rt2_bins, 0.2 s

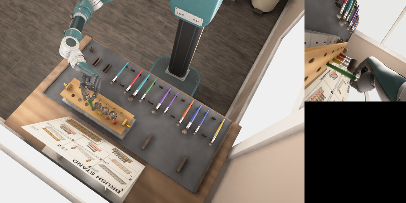R 625 -167 193, 89 40 -20, -41 91 0, 4, tips 16 32 124, 16 59 125, 6 45 65, -10 42 57, -22 41 52. Base. Camera 857 191 1083, -36 -14 -92, -48 88 6

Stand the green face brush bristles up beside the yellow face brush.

0 129 129 123 128 128 128 255 128 128 128 128 128 128 128 128 128 128 128 128 128 128 128 128 128 128
